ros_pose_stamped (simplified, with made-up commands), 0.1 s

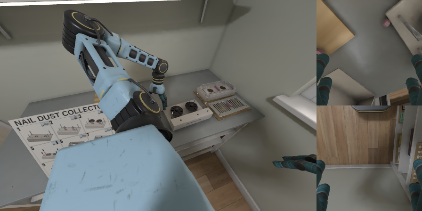R 411 -21 275, 0 0 -100, 0 100 0, 112, tips 19 -66 131, 19 66 131, -19 66 131, -19 -66 131. L 189 489 105, -18 -22 -96, 80 -61 -1, 108, tips 18 64 132, 19 -61 132, -19 -62 132, -19 63 132. Base. Head 72 49. Camera 76 77 578, 20 63 -75, 95 -30 0
right_pose: {position: {x: 0.4108, y: -0.0212, z: 0.2752}, orientation: {x: 0.000, y: -1.000, z: 0.001, w: 0.001}}
right_gripper: {position: 0.1117}
right_thumb: {thumb_x: 0.0186, thumb_y: -0.0658, thumb_z: 0.1312}
right_index: {index_x: 0.0186, index_y: 0.0657, index_z: 0.1312}
right_middle: {middle_x: -0.0186, middle_y: 0.0657, middle_z: 0.1312}
right_ring: {ring_x: -0.0186, ring_y: -0.0657, ring_z: 0.1312}
left_pose: {position: {x: 0.1885, y: 0.4886, z: 0.1054}, orientation: {x: 0.887, y: 0.440, z: -0.130, w: 0.058}}
left_gripper: {position: 0.1083}
left_thumb: {thumb_x: 0.0185, thumb_y: 0.0635, thumb_z: 0.1318}
left_index: {index_x: 0.0186, index_y: -0.0610, index_z: 0.1321}
left_middle: {middle_x: -0.0186, middle_y: -0.0624, middle_z: 0.1324}
left_ring: {ring_x: -0.0186, ring_y: 0.0625, ring_z: 0.1323}
base: {forward: 0.0000, left: 0.0000, turn_left: 0.000}
head: {pan: 1.262, tilt: 0.851}

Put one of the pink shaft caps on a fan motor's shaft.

right_pose: {position: {x: 0.4108, y: -0.0212, z: 0.2751}, orientation: {x: 0.000, y: -1.000, z: 0.000, w: 0.000}}
left_gripper: {position: 0.1049}
left_thumb: {thumb_x: 0.0185, thumb_y: 0.0565, thumb_z: 0.1309}
left_index: {index_x: 0.0186, index_y: -0.0550, index_z: 0.1311}
left_middle: {middle_x: -0.0186, middle_y: -0.0575, middle_z: 0.1314}
left_ring: {ring_x: -0.0186, ring_y: 0.0575, ring_z: 0.1313}
base: {forward: 0.0001, left: 0.0000, turn_left: 0.000}
